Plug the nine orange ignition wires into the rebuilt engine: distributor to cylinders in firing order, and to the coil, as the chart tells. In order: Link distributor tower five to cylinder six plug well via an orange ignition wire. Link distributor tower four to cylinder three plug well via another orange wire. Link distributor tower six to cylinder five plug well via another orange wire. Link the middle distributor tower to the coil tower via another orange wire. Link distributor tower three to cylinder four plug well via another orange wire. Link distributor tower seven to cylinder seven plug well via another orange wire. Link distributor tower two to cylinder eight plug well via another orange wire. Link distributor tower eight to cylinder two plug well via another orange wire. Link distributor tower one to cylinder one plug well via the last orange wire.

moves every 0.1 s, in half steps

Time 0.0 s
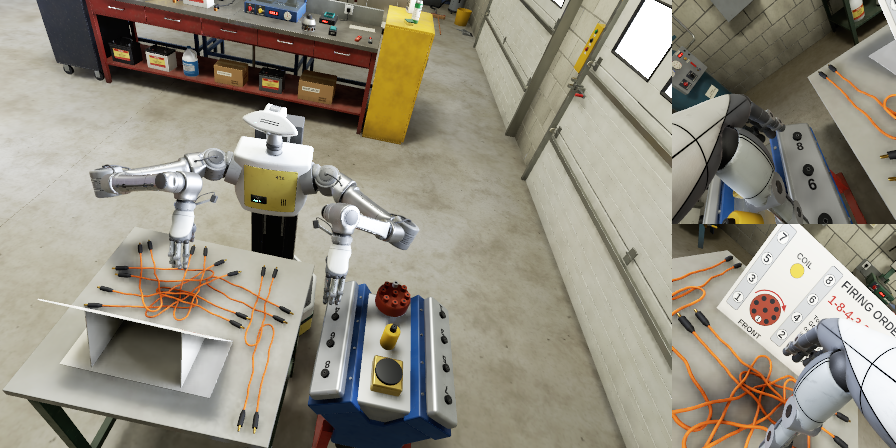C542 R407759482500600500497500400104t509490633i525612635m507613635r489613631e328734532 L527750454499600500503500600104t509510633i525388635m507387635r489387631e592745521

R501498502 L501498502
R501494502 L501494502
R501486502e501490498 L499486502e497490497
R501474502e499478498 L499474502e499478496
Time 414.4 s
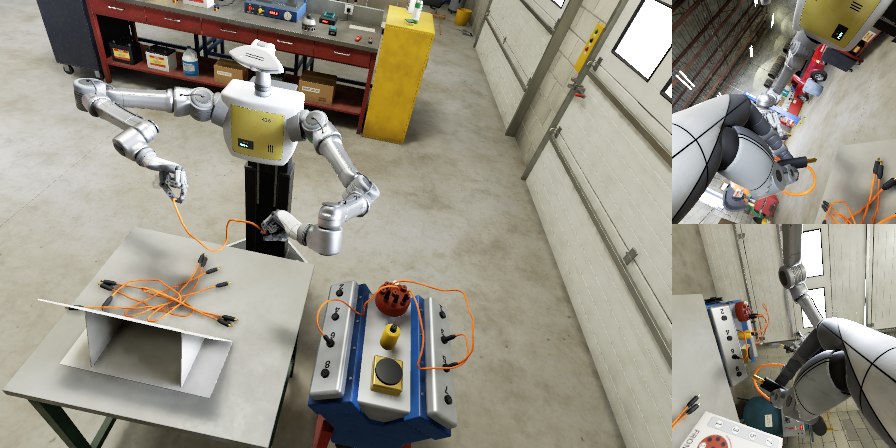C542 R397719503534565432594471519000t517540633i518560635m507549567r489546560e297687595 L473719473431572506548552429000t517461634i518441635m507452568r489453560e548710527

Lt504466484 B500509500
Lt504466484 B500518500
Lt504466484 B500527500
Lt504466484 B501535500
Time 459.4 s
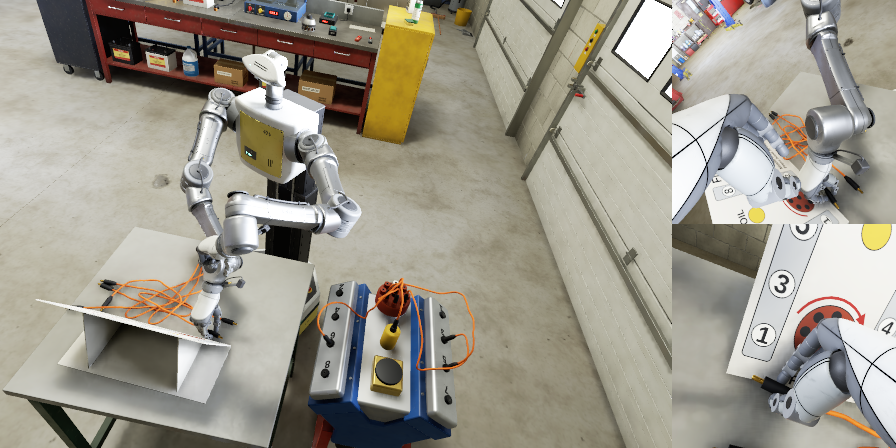C542 R437797431516598493456501410006t516535634i517566635m507548568r489546560e403723537 L447719434504600501585497447016t515472634i516427635m507453580r489456572e526691473

Rt499494500i499507500m499499508r500497507
R499498504m499500505r500498507
Ri500502501m500500503r500500506
Rm500500502r500500504
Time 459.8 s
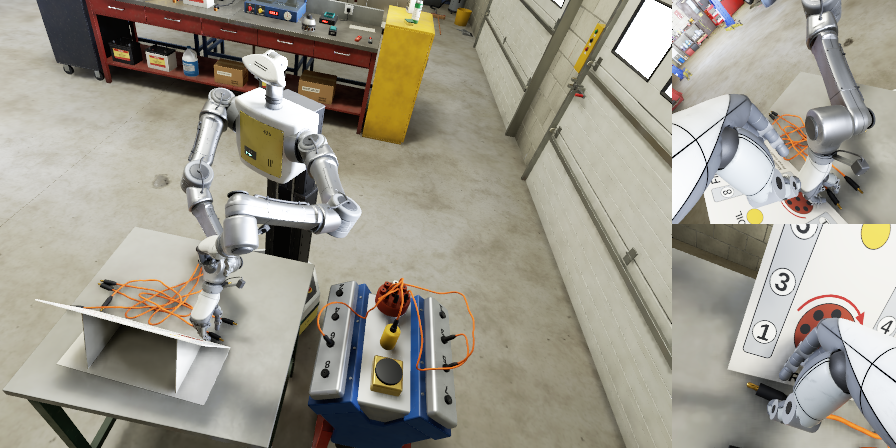C542 R437797431516598493456501410015t515529634i516573635m507547575r489543569e404723537 L447719434504600501585497447016t515472634i516427635m507453580r489456572e526691473

Rm500500502
Rm500500502r500500501
Rm500500502
Rm500500502
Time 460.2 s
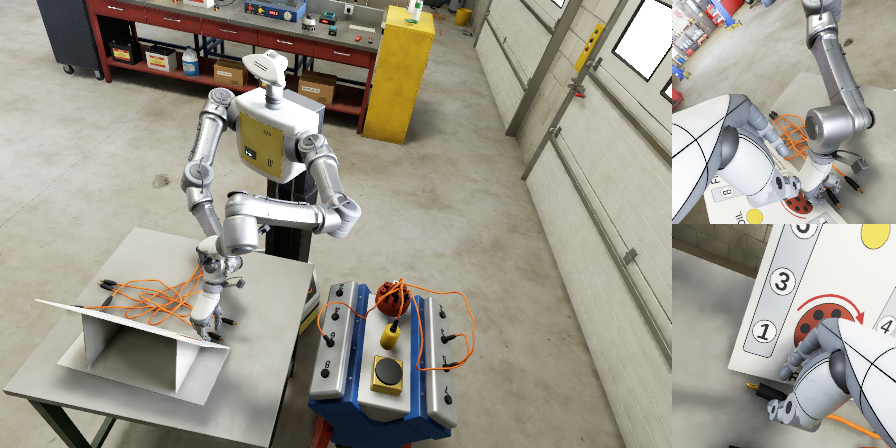C542 R437797431516598493456501410015t515529634i517573636m507546578r489544571e404723537 L447719434504600501585497447016t515472634i516427635m507453580r489456572e526691473

Ri499500500m500500502
Rm500500502
Rm500501502
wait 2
R494492510
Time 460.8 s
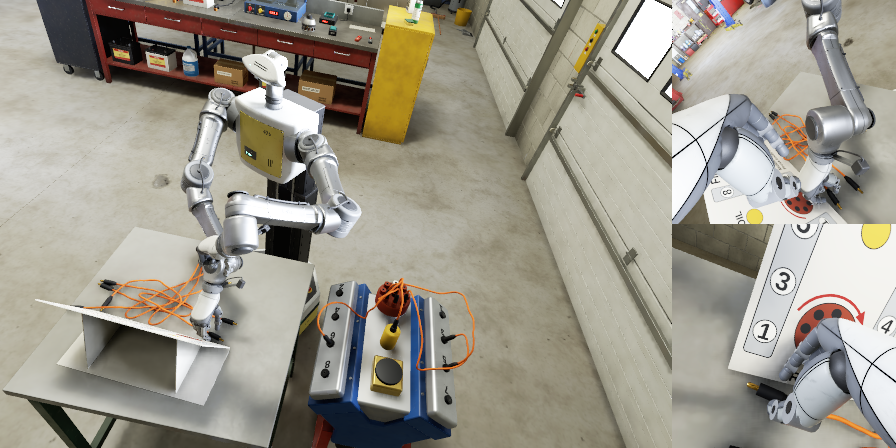C542 R437797431516598493456501410015t515529634i516573636m507547580r489544571e404723537 L447719434504600501585497447016t515472634i516427635m507453580r489456572e526691473

R487488514496500501500
R476480519494500502500
R469474525492500502500
R466468527491500504500i500499500
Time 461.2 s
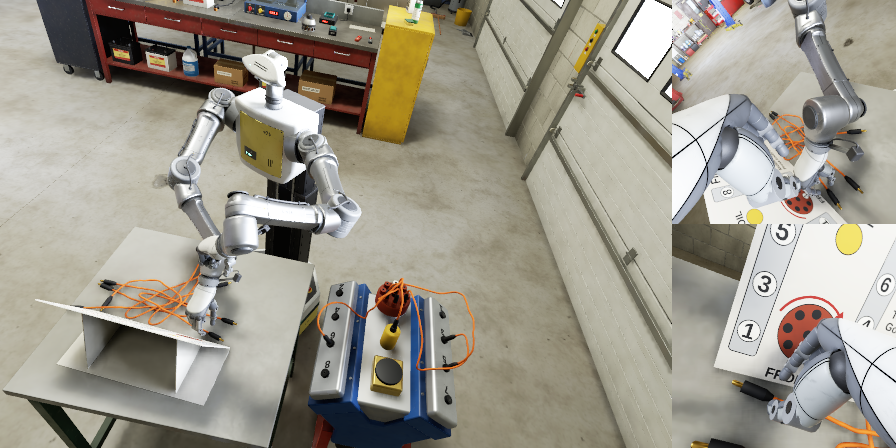C542 R432793434514598488456496410015t515529634i516573636m507547580r489544571e393720538 L447719434504600501585497447016t515472634i516427635m507453580r489456572e526691473

R464466528491500504500
R464468528491500504500e442478509
R467472525493500504500
R474478519495500503500
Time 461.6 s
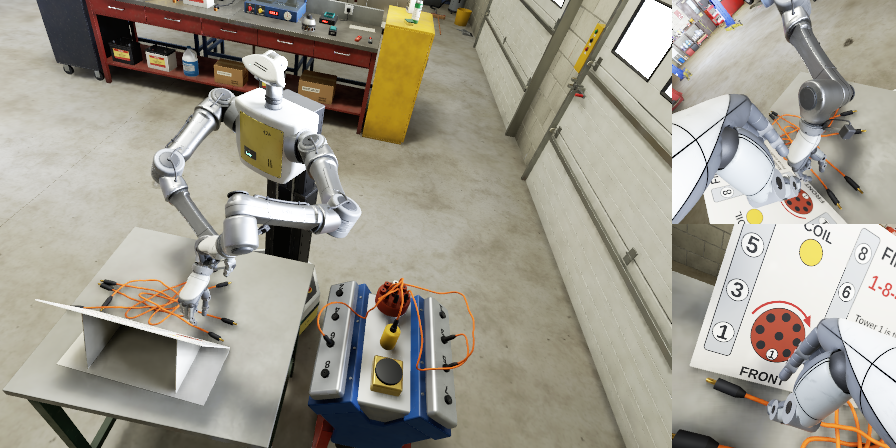C542 R425787439511598482456488411015t515529634i516573636m507547580r489544571e379716540 L447719434504600501585497447016t515472634i516427635m507453580r489456572e526691473

R483484513
hold
R497496505500500500500
hold
hold
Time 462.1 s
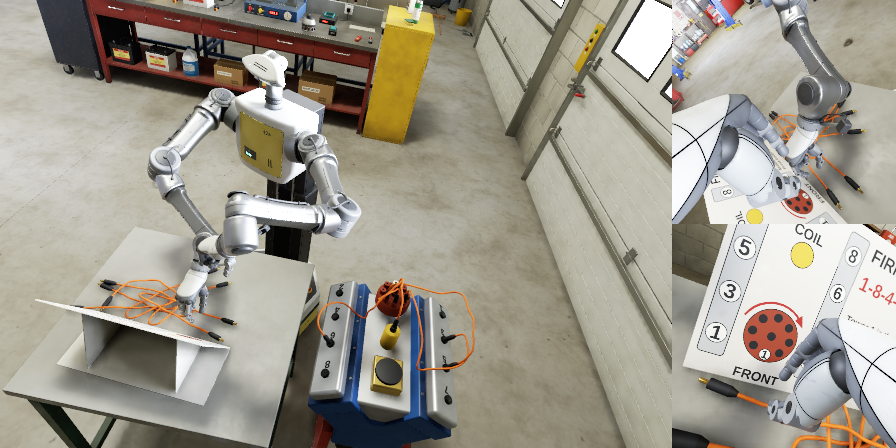C542 R423786439510598481456488411015t515529634i516573636m507547580r489544571e376715540 L447719434504600501585497447016t515472634i516427635m507453580r489456572e526691473

hold
hold
R501498502
R500498500
hold
R499498502
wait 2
